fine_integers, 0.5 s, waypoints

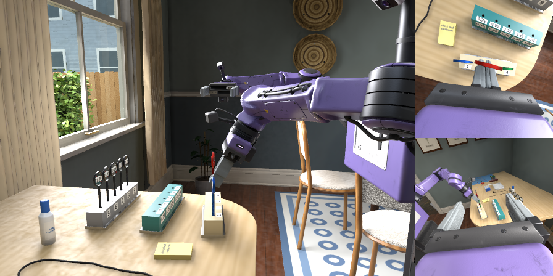R 545 -245 312, 23 97 -7, 97 -23 -1, 94. L 546 125 118, 48 1 -87, 3 -100 0, 4. Camera 540 876 364, 4 -98 -19, -100 -4 0
54535,-24531,31191,-14371,-11312,-13337,9400,54596,12539,11837,-30330,-397,-7843,436

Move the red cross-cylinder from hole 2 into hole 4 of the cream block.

54517,-24525,31213,-14371,-11314,-13339,9400,51095,10454,12066,-30332,-401,-7858,0
